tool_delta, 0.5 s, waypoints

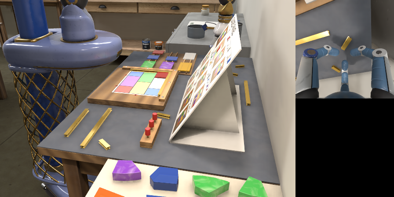R 333 403 1255, -1 100 0, 87 1 49, 31, tips 0 -23 133, 20 12 133, -20 12 133. Base. Camera 435, -1 45 89, 100 2 0

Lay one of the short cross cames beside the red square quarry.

R516502533500500501501t500500500i500500500m500500500
